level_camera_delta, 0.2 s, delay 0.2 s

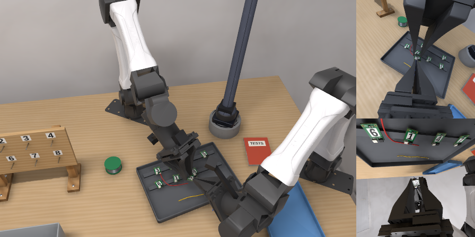R 20 712 497, 55 65 -52, 69 -1 72, 17. L 47 696 466, -61 55 57, 69 0 73, 2. Camera 795, 0 71 70, 100 0 0

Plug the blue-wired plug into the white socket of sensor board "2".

R500500500500500501490 L500500500500500500500
